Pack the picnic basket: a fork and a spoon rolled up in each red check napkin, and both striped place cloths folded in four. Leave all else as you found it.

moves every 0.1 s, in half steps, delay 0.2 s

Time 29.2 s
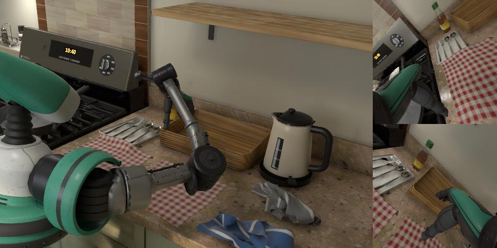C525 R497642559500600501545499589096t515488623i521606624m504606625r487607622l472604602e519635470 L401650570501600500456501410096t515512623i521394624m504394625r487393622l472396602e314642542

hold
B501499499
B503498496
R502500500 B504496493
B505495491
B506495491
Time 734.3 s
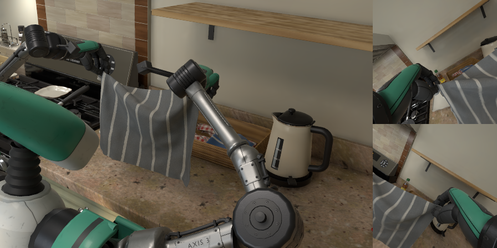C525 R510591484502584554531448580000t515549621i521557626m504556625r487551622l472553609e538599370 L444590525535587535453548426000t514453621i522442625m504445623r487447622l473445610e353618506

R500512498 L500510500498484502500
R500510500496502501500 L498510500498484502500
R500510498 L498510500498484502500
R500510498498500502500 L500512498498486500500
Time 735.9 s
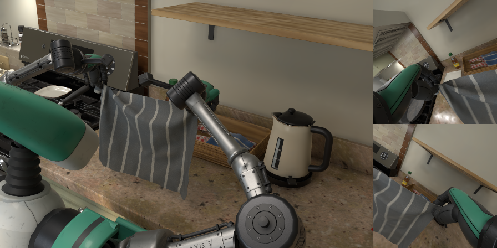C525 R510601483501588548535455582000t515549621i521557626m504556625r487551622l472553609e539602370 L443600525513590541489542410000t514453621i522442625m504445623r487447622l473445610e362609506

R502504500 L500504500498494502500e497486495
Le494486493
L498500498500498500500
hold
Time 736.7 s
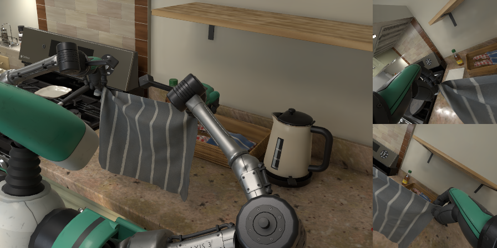C525 R510602483501588547535456583000t515549621i521557626m504556625r487551622l472553609e539602369 L443602525509591540495541409000t514453621i522442625m504445623r487447622l473445610e363606505

hold
R500502498498500500500 L500502500e493492495
L500504500e493490493
R500506498 L500508498e488490492
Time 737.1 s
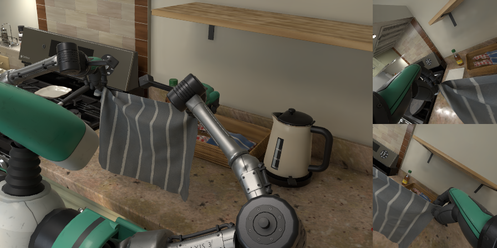C525 R510602483501588547535456583000t515549621i521557626m504556625r487551622l472553609e539602369 L443602525509591540495541409000t514453621i522442625m504445623r487447622l473445610e363606505

R500510498 L502514498498502498500e489496494
R500510498 L502516498500504498500e489498494
R501512496 L504520497500504500500e489500496
R501512496500502498500 L502522498e489502498
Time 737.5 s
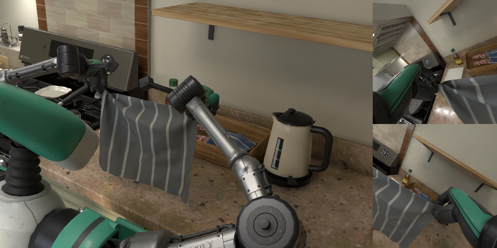C525 R510604483501589546535457583000t515549621i521557626m504556625r487551622l472553609e539602369 L443604525510591540494540409000t514453621i522442625m504445623r487447622l473445610e360604504

R501512496 L501522496500504500500e489502496
R502514498 L503522495
R502514498 L504522497500504500500
R502512498 L504522499
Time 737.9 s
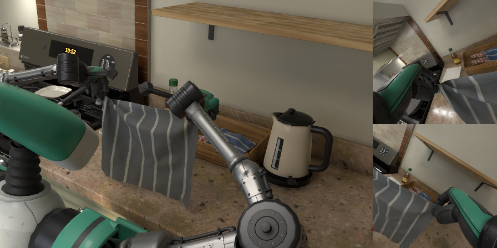C525 R511607482502589546535456583000t515549621i521557626m504556625r487551622l472553609e540603368 L443609524511591540492541409000t514453621i522442625m504445623r487447622l473445610e358604503

R501512496 L502522500498502500500
R502514498 L502520500498504500500
R504514501 L504520501
R507514507498500498500 L507518507500502500500
